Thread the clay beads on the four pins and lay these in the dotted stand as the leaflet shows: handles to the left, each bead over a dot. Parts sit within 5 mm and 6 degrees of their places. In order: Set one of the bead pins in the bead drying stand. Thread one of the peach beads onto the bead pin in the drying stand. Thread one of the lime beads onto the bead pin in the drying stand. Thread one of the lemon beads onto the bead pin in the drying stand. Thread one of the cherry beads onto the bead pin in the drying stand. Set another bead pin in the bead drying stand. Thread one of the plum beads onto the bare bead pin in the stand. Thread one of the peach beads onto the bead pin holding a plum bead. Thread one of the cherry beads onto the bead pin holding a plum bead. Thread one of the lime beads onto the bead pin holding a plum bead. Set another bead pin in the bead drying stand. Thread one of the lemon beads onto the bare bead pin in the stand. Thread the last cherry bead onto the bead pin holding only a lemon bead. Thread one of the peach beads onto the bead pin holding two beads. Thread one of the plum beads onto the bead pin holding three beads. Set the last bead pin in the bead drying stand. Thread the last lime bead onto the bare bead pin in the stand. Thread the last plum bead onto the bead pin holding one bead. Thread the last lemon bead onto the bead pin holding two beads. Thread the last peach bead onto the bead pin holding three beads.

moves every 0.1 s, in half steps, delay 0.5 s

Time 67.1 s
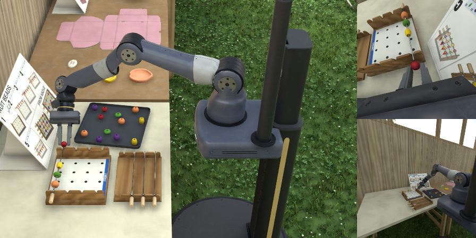C536 R398829649502571429400500497022e465737679

R503480496508500498500
R502472499510500502500
R502468495510500502500
R503474488509500500500
R502482481508500498500
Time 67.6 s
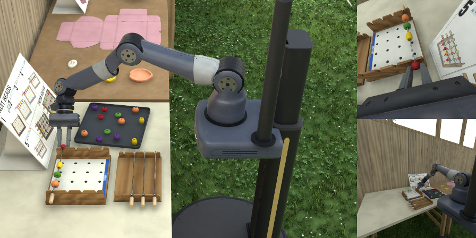C536 R398828645502571429400500497022e464736677

R503494474
R503502470500500500500
R502516466494500501500
R502528466487500502500
R502530472487500500500
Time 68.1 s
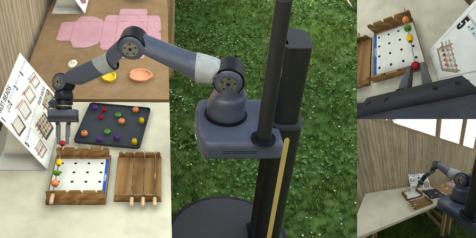C536 R398822643502577436400500497022e466728673

R503522479489500501500
R503512488492500502500
R501506493
hold
R502498499
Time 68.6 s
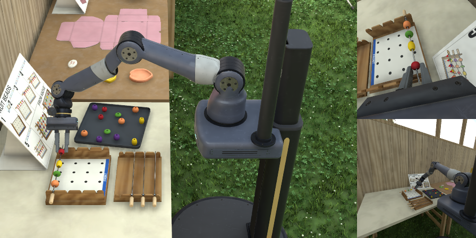C536 R399826634502574433400500497022e465730669

hold
hold
hold
hold
hold
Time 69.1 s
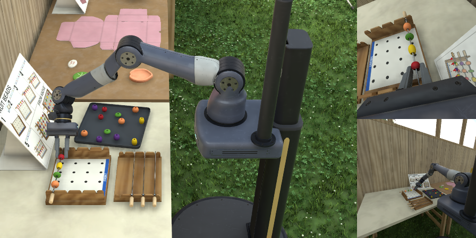C536 R399829631502571429400500497022e464734669

hold
hold
hold
hold
R502498499500500500514
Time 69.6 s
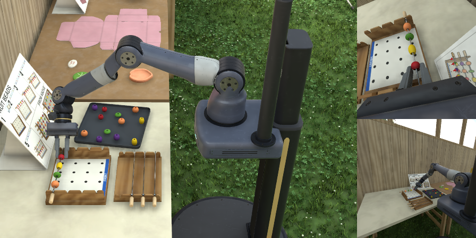C536 R399829631502571429400500497022e464734669

R502498499500500500509
hold
hold
R501494502
R501474502502500499500
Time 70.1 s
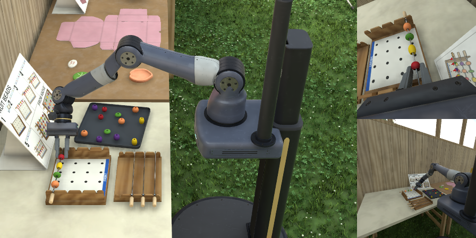C536 R399829631502571429400500497022e464734669

R506450499504500500500
R524440486512500501500
R544444470518500500500
R563466456522500500500
R579488447525500501500
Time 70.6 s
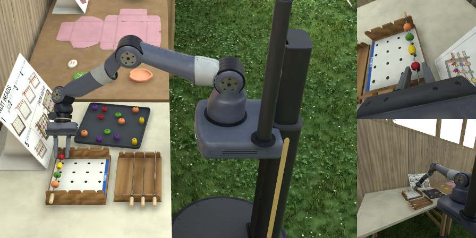C536 R399828631502571429400500497031e464734669

R583500443527498501500
R583500443526498499500
R582500443526500499500
R582500443527500501500
R582500443527500501500
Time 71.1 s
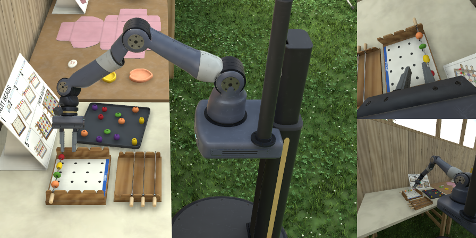C536 R409816624501581441400500497031e471714662

R583498443527500501500
R582498445525498501500
R582500445525498501500
R580502444524500500500
R580506444524500500500
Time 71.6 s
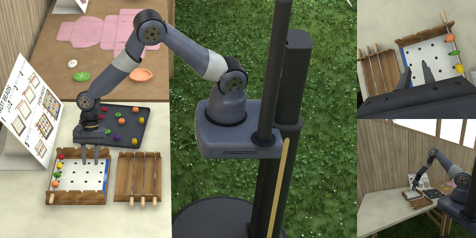C536 R432817608501593463400500497031e482698646

R574522451522500500500
R565536456518500500500
R548542466513500498500
R532538478506500499500
R516522492
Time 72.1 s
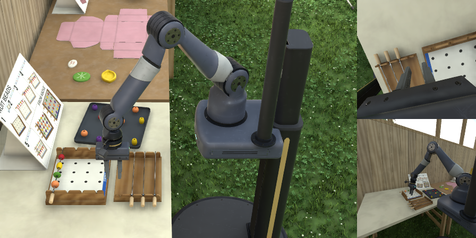C536 R454817592500599487400500496031e495691629

R506506499500500500500
hold
hold
R501514502500502500496
R501530502
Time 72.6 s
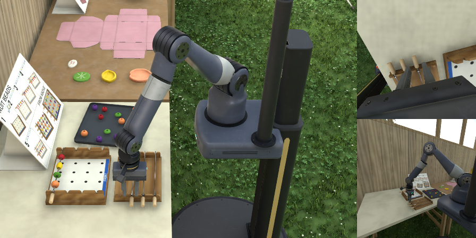C536 R468827582500600500400500496031e501696614

R500536500
R500534500
R501530502
R502526504
R501514502
hold
